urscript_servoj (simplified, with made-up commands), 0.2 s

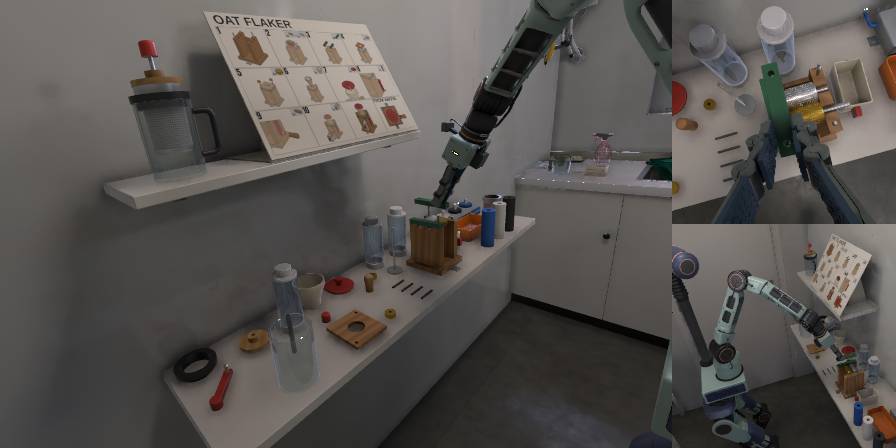R joints -19 25 -51 109 52 36 119, 575 -186 218, 48 -6 -87, -4 -100 4, 17. Torso joints 355. Base. Camera 108 597 480, 71 -62 -33, -68 -73 -11
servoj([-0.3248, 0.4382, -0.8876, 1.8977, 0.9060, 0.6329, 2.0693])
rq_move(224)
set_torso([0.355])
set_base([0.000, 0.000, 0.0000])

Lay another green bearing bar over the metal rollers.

servoj([-0.1771, 0.5130, -0.8496, 1.7852, 0.9278, 0.7309, 1.9768])
rq_move(239)
